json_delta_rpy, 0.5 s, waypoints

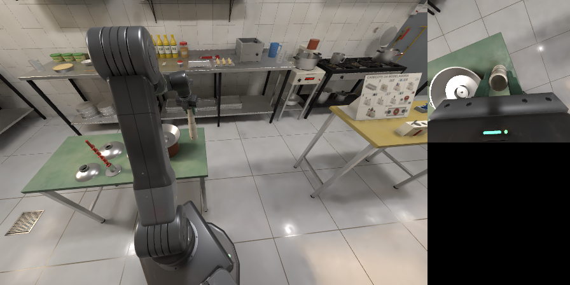R 540 -379 1000, 21 -24 -95, -75 -66 0, 34. Base. Camera -105 -51 1484, 54 -42 -72, -61 -79 0

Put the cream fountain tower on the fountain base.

{"arm": {"position": {"x": -17.9, "y": 66.0, "z": 102.3}, "rotation": {"roll": 0.0, "pitch": 0.0, "yaw": 6.6}, "grip": 0.19}, "base": {"forward": 0.2, "left": 0.2, "turn_left": 0.0}}
